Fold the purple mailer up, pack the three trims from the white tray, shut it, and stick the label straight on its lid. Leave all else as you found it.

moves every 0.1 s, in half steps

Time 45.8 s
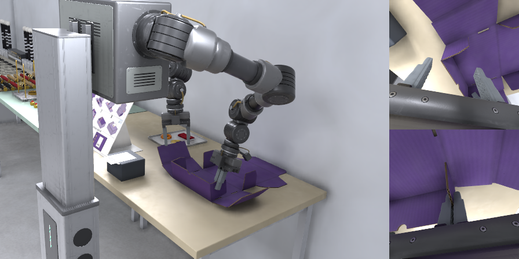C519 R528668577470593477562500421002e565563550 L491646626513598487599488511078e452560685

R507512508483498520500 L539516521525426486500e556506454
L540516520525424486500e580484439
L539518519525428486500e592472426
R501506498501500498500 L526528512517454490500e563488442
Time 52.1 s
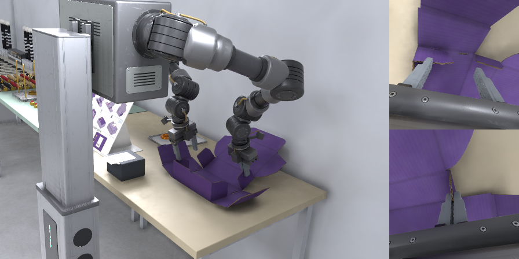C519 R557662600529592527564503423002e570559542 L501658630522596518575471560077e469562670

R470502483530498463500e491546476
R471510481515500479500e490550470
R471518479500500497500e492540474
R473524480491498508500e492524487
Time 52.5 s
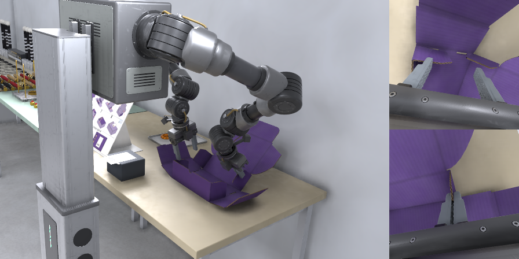C519 R553662596545581538563502422002e569567537 L501657630522596518575471560077e469562670

R468530479488496513500
R467538478484494515500
R467542478481494519500
R471544479481496519500
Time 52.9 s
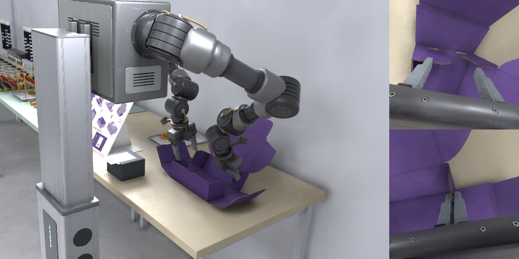C519 R548665593541585534563501422003e568570536 L500658630523596518575471560077e469562670

R476546482483496517500
R479550485483496517500
R484548488484494515500
R492540494486496512500
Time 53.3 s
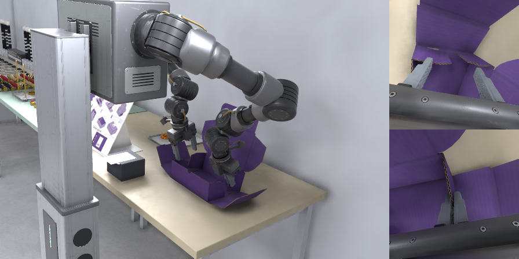C519 R543669589534590528563501422003e566572536 L500657630523596518575471560077e469562670

R498530499
hold
hold
hold
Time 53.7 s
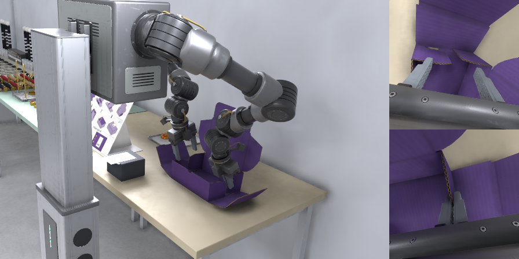C519 R542671589532591526564500423002e566573537 L500658630523596518575471560077e469562670

R502524501
R498528499
R495530496
R494528498
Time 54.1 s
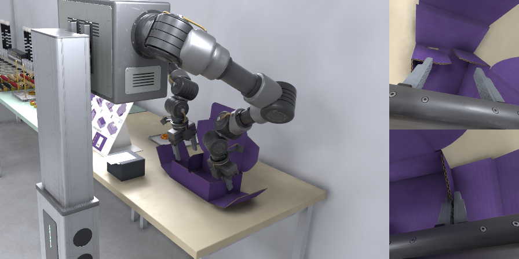C519 R542672588532591526563500423002e565574537 L500658630523596518575471560077e469562670

hold
R498524499
R498524499
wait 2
L505512504493502510500
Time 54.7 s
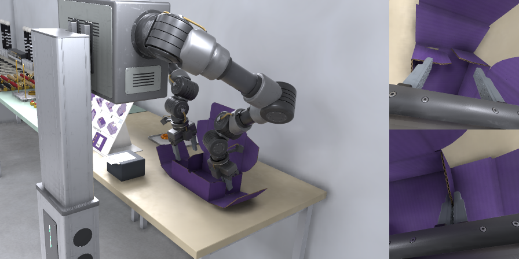C519 R541672588532591526563500422002e565574537 L500658630522596518575471560077e469562670

L506518505487506518500
L506520505483504523500
L506520505483502523500
L506520505483500520500
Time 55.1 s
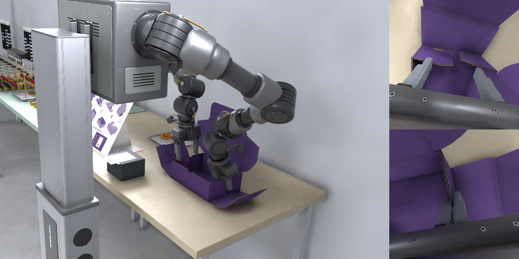C519 R542672588532591526563500422002e565574537 L501660630506600506579492561078e468562671

R498524499496496505520 L508518503484500518500
hold
hold
L506510502500502500500
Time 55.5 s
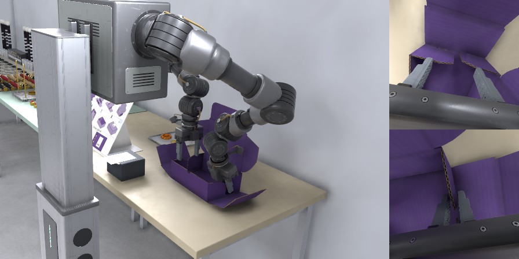C519 R541674588531592526564500423022e565575537 L502661630500600501579499561077e468562671

hold
hold
R500492500499500502500 L499512502497500500492
R494448495498506506500
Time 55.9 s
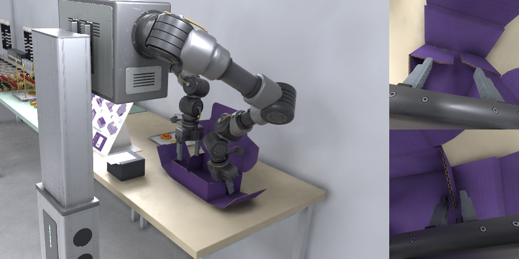C519 R541673588530592525564500423022e565575537 L502661630500600500579500561071e468562671

R484402488497508510500e524452505
R475392477497504525500e535438479 L502510501500500500500
R472410457498496536540e543434435
R499424430501494533540e549436380
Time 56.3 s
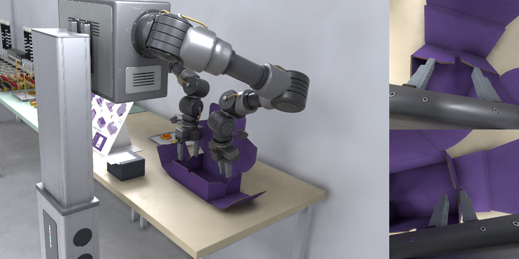C519 R536654581513596524562510423022e571564531 L502661630500600500579500561069e468562670

R536430407505496524540e540436338
R569450397508498516540e521444304
R586476394510498513532e492454295
R594500396509496512500e474460309
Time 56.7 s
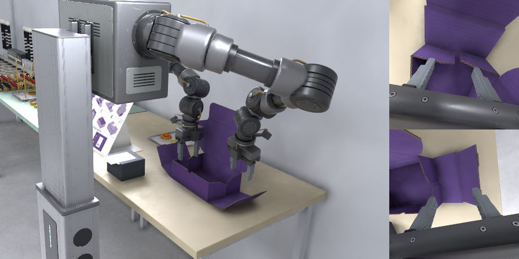C519 R549645561503596529562521425070e576553496 L502661630500600501579500561069e468562670

R597522402509496512500
R585558421509496512500
R568590445509498512500
R544596470508498509500
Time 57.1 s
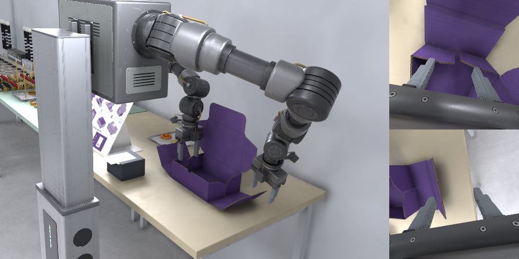C519 R565658547494594535562531427070e570552475 L502661630500600501579500561069e468562670

R524578488505498506500
R508546499503498502500
hold
hold
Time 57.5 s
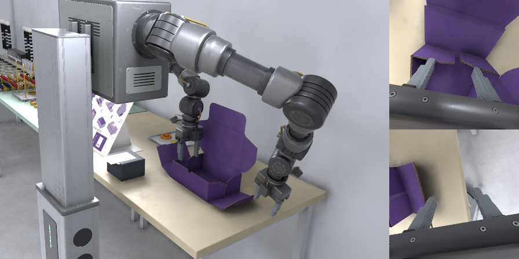C519 R567666546492593537562533429070e569557476 L502661630500600501579500561069e468562670

hold
hold
hold
R503500502
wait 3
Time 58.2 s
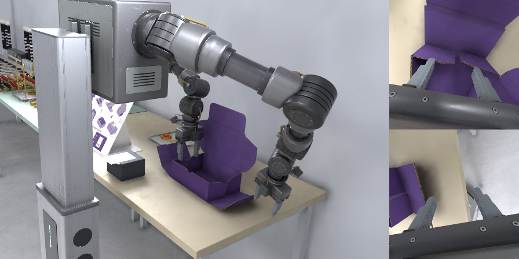C519 R567665546493593537562533429070e569557476 L502661630500600501579500561069e468562670

R489518512500502500500
R478530523500504500510
R472508531
R475472537500502500500e508494516
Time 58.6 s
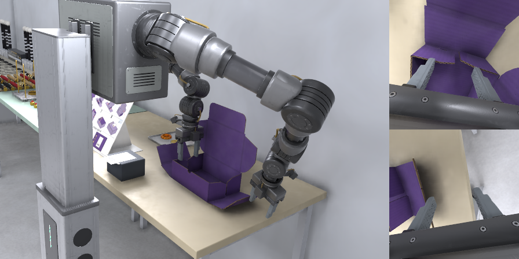C519 R563668549493593537561533428076e569560479 L502661630500600501579500561069e468562670

R472454544e513482517
R467456548e513486522
R464460553
R461464556
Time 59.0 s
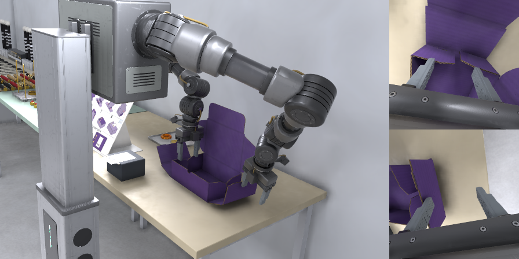C519 R557660558494593537560533427079e571557483 L502661630499600500580501561070e468562670

R460470558
R462478559
R462486559
R462492559
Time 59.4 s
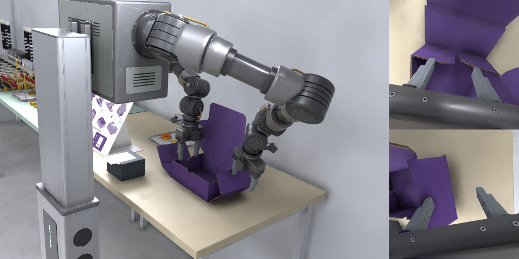C519 R549654569493593537560533428079e573559492 L502661630500600501579500561069e468562670

R462496554
R462500554e504514562
R466510549e500518560
R468522546e496524556
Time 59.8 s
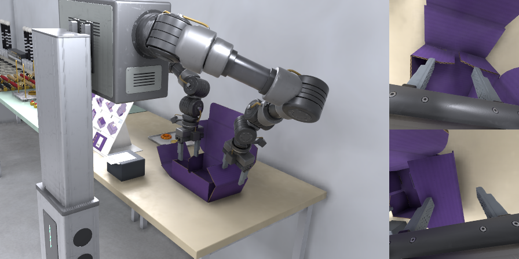C519 R541654579493593537560534428080e574562504 L502661630500600501579500561069e468562670

R474532538 L499510502
R478536533500500500486
R480536527
R481534526498500499476
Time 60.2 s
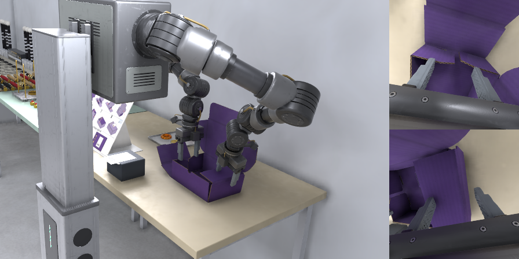C519 R536661586493592537560534428066e572568512 L502661630500600501579500561069e468562670

R484534518486502492500
R489536512475506484492
R496538505469506477500
R500540500468506476495
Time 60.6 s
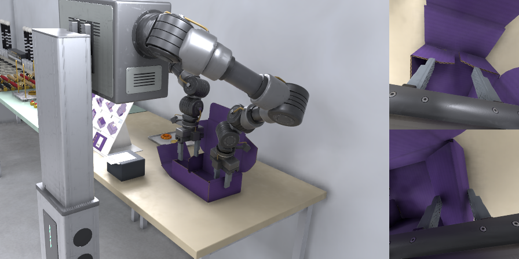C519 R534667588503597525560518422048e569572527 L502661630500600501579500561069e468562670

R505540494468506476500
R508538493471506479493
R517530497481506481500
R522522504493504482490
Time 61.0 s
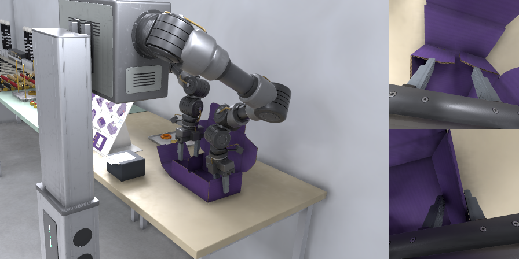C519 R535674587518598506558495419037e561576544 L502661630500600501579500561069e468562670

R519512504509502482492
R509506502520500480500e500510487
R504508501524498478500
R503514500523496479497
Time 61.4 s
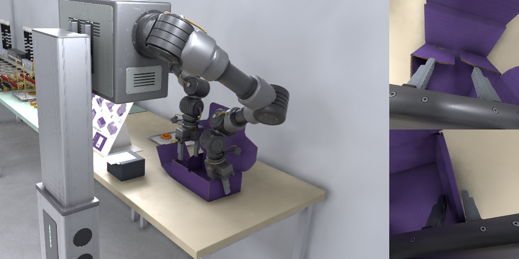C519 R537675588530594517558496419029e561578542 L502661630499600500579501561069e468562670

R502516497517498487500 L500508500
R502524491509498494488
R504528488
R503530490
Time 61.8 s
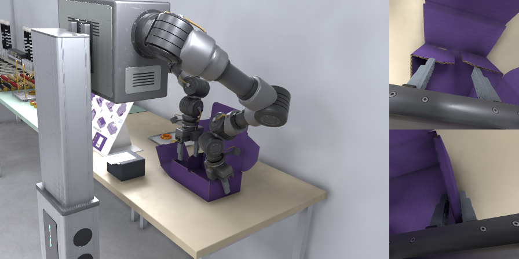C519 R538675588532592522558499418020e562578539 L502661630499600500579501561069e468562670

R504524488
R505520486506496492490
R504518488506494492491
R502516494509494492494
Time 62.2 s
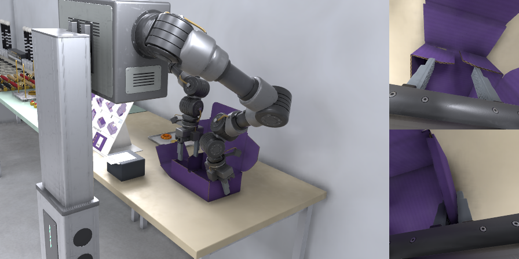C519 R538676587530593521557500418011e563578538 L502661630499600499579501561069e468562670

R502516494507496490494
R502516494507496490494
R502516494507496490495
R502516494506498489500
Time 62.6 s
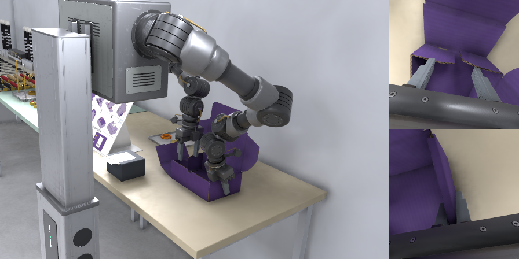C519 R538676587530593522559500419009e563577538 L502661630499600500579501561069e468562670

hold
hold
hold
R503522492507500490508
R503528492
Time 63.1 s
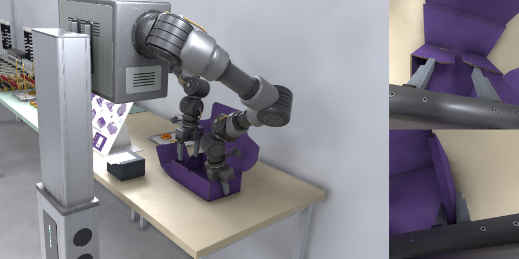C519 R538676587530593522559500419008e563577538 L502661630499600500579501561069e468562670

R504532491
R503534492504500491500
R504534491503502490500
R506532492502502487510
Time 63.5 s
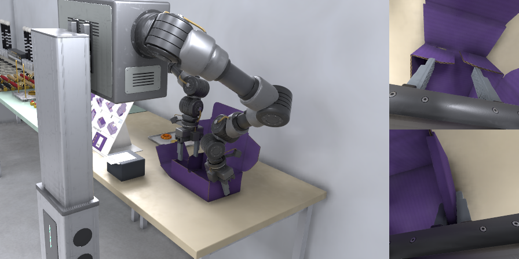C519 R538676587530593522559500419009e563577538 L502661630500600500579500561069e468562670

R506532492502502487505
hold
R506532495503502485500
R506534495503504482500
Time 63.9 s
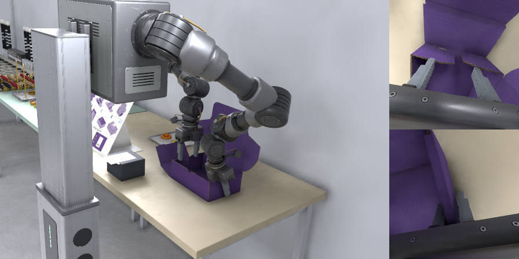C519 R538677586530593519558498419015e562578539 L502661630500600500579500561069e468562670

R505534496503504482500
R504532498
R503520500510502487500
R503506500514500488500
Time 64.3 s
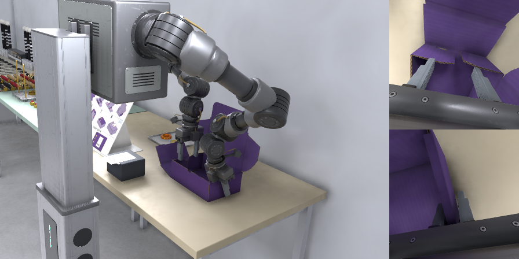C519 R538677586530594518558497419015e562579539 L502661630499600500579501561069e468562670

R503504500
R504506498509500487500
hold
hold
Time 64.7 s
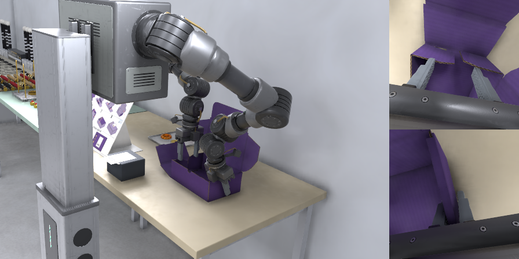C519 R539676587532592521558499419015e562578538 L502661630499600500579501561069e468562670

hold
hold
hold
hold
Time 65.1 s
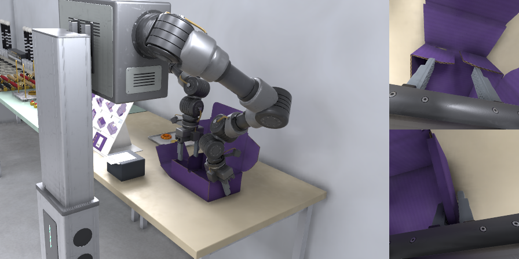C519 R539676587532592522558499419015e562579538 L502661630499600500579501561069e468562670

hold
L498478509
L492452521
L480444537500506497500e477454545
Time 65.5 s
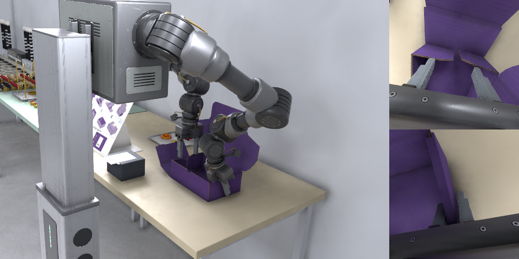C519 R539676587532592522558499419015e562579538 L501657632500600500579500561069e467559673

L464458548500514497500e464458553
L457470555501536496500
L458472556502556491500
L459476559500568490500
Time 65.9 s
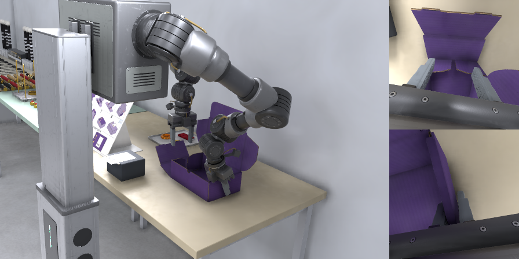C519 R538676587532592522558499419014e562579538 L494650642504600500591497542069e458551684

L456480560500572490500
L455488561500572490500
L453494560500570490500e416474550
L455500561500570490500
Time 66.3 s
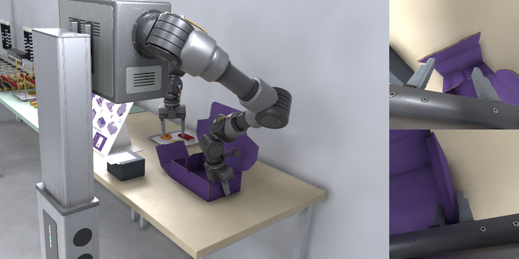C519 R538676587532592522558499419014e562579538 L484647654510599497599490494069e442546695

L456504560500572490500
L456514560500572490500
L458524556501572488500
L467544545501572488500
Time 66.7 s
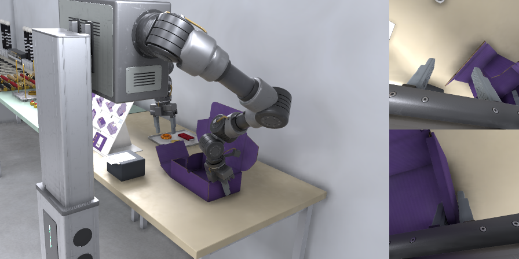C519 R538676587532592522558499419014e562578538 L475649666514599491584483448069e425544702

L479560529500566490500e470524503
R502512497 L490572517500550493500e489540494
L497572508501528496500e493554490
L504558498501512496500e494554488
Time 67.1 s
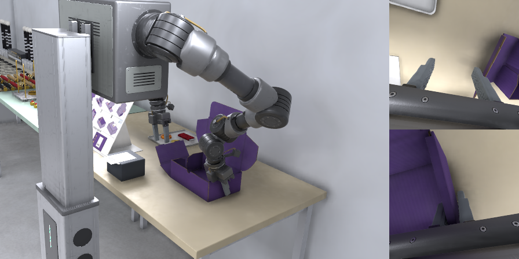C519 R538676586532592522558499419014e562579538 L472662670515598485560479423069e421552701

L511538488500504493510
L521506478500500487500
L527482467497500483500
L535466459497502478500
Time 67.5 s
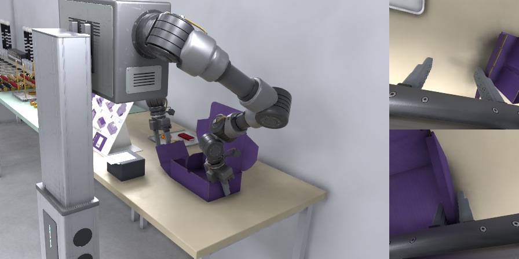C519 R538676587532592522558499419014e562579538 L475665667522596485557474422079e419556700

L539464454496502475500
L542464449499502482500
L542466446
L544470443e552494491
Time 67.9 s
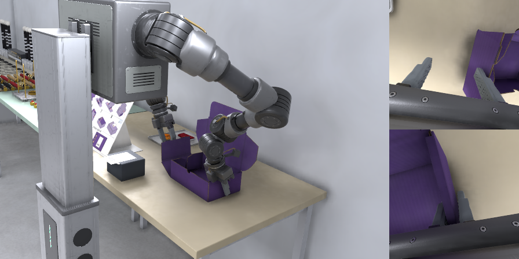C519 R538676586532592522558498419014e562579538 L483658657534593483552467421079e419557700

L547478443e560498487
L544486443e562500484
L543492445
L539494447
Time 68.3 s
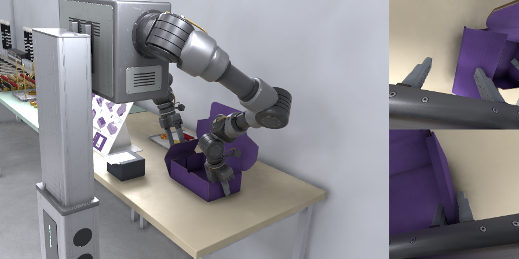C519 R538676586532592522558499419014e562579538 L491654646534593483552467421079e431557697

L540500450
L537510453
L535520456
L529530461
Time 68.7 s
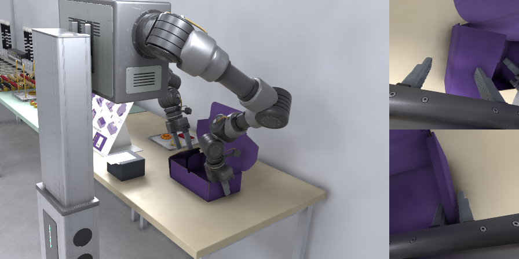C519 R538676586532592521558499419014e562579538 L499656637534593483552467421079e441560692

L524536468500500500487
L520536470
L517534473502500501476
L511536478513498510500e554516458
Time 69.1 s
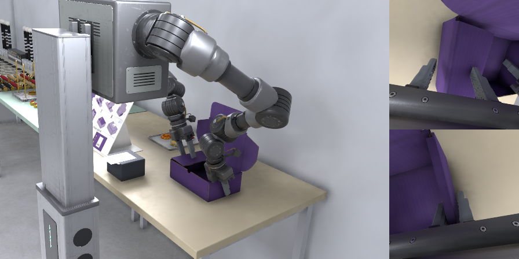C519 R538676587532592521558498419014e562579538 L503662630534593483552466422057e446566686

L507538488523496519491e578508441
L504538495531494523500e588506428
L499538502532492524495
L495538506532494524500
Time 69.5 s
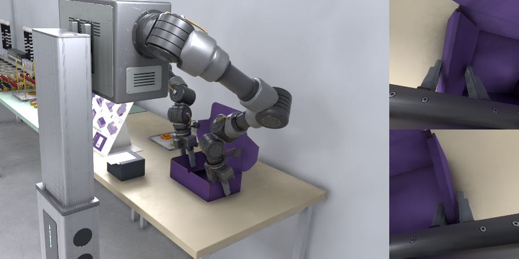C519 R538676586532592521558499419014e562579538 L504670629521598501558488420043e461568674

L496534509529494521493
L500528517525494513500
L506522519518496503493
L507510518515500486500
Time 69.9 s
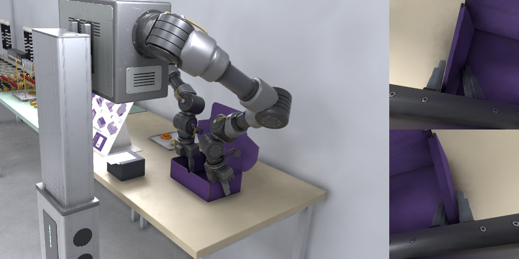C519 R538676586532592522558499419014e562579538 L503675632512598518561507421031e469571663

L506504509513502475497
L501508506515502469500
L500512503513502472496
L498518503507502480500
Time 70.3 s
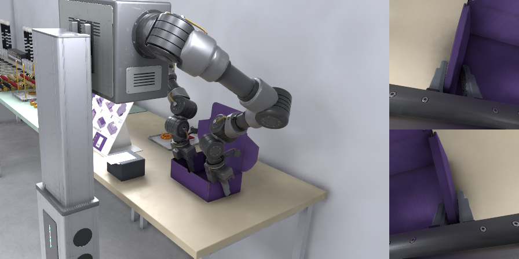C519 R538676586532592521558499419014e562579538 L504675632529592525561502421026e467573664

L495526504503502490490
L492530507
L494532505e482522504
L492524507e478524506
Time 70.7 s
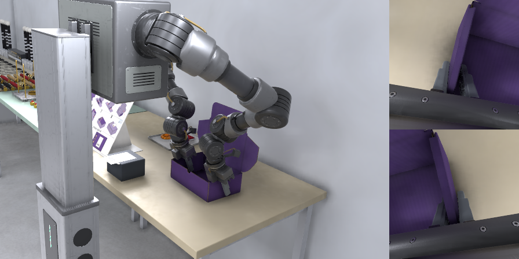C519 R538676586532592521558499419014e562579538 L504676633530592524562500421018e465574666

L491518508506504492491e477522508
L491516508507504490491e482518507
L499518504506506489495
L499518504506504492495
